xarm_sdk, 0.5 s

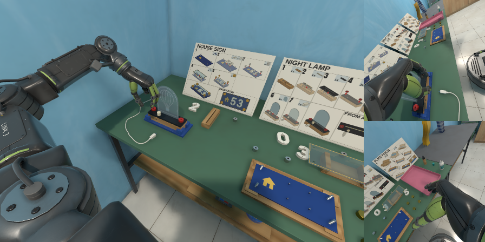R 322 -363 1107, 55 52 -65, 47 -84 -27, 96, tips 15 -12 123, 21 106 124, 4 106 125, -13 107 122, -28 104 102. L 386 466 958, -4 -15 -99, -53 84 -11, 26, tips 15 -26 124, 23 -67 125, 7 -67 125, -10 -40 67, -21 -39 60. Base. Head 39 41. Camera 85 53 1305, 59 47 -66, 63 -78 0
right.set_servo_cartesian([321.8, -362.7, 1107.2, -157.2, -45.1, 12.4])
right.set_gripper_position(850)
right.move_thumb(14.9, -12.0, 123.1)
right.move_index(21.1, 105.6, 124.2)
right.move_middle(3.9, 106.3, 125.3)
right.move_ring(-12.5, 106.7, 121.6)
right.move_little(-28.2, 104.4, 102.2)
left.set_servo_cartesian([386.1, 466.3, 958.4, -173.9, -6.4, -148.3])
left.set_gripper_position(232)
left.move_thumb(14.9, -26.0, 124.3)
left.move_index(23.5, -67.2, 125.2)
left.move_middle(6.8, -67.1, 125.4)
left.move_ring(-9.7, -40.3, 66.6)
left.move_little(-21.1, -38.7, 59.6)
base.move(0.0, 0.0, 0.0)
head.move(38.8, 41.3)

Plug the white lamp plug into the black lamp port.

left.set_servo_cartesian([373.9, 459.8, 903.2, -176.8, 3.8, -166.7])
left.set_gripper_position(233)
left.move_thumb(15.0, -25.9, 124.4)
left.move_index(22.9, -66.6, 125.1)
left.move_middle(6.9, -67.1, 124.6)
left.move_ring(-9.7, -40.3, 66.4)
left.move_little(-20.8, -38.7, 59.7)
base.move(0.0, 0.2, 0.0)
